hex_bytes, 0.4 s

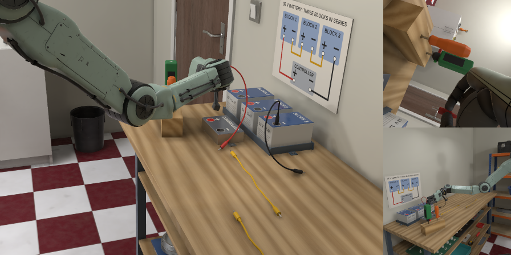R 93 488 1525, 47 33 82, -86 -3 51, 0, tips 23 43 129, 25 67 130, 8 55 74, -14 52 66. Base. Camera 1530, 2 40 91, 100 -4 0

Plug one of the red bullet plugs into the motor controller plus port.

7F28097C2800800800FFF80080080080080080080080080F80080080D800800800
